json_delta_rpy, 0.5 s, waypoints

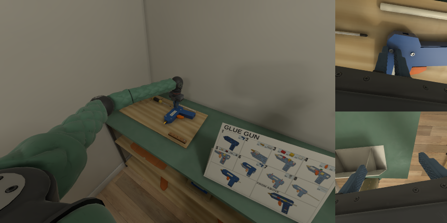R 645 -560 1167, 0 0 -100, 0 -100 0, 110. L 915 237 857, 0 0 -100, -35 -94 0, 15. Base. Head 20 40. Camera 143 25 1480, 71 26 -65, 34 -94 -1

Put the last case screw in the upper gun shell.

{"right": {"position": {"x": 0.0, "y": 0.2, "z": 0.0}}, "left": {"position": {"x": -8.2, "y": -4.4, "z": 20.4}, "rotation": {"roll": 0.1, "pitch": 0.1, "yaw": 1.3}}}
